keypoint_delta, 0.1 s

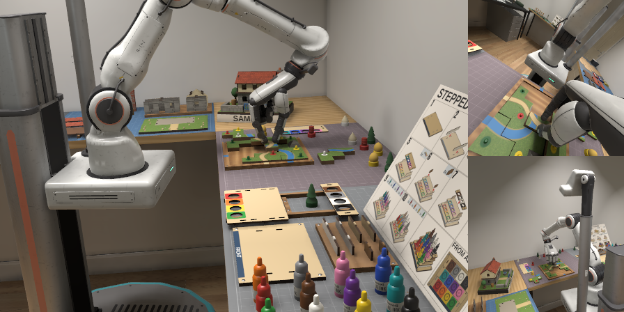R 81 413 1465, 0 100 -2, -100 0 1, 1, tips 21 49 177, 23 81 179, 9 63 92, -14 61 82, -31 58 74. Base. Camera 464, -2 30 95, 100 5 0

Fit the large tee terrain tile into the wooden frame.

R499506499496499500505499500t501507498i501494498m500499500r500500500l501500500 B500500500
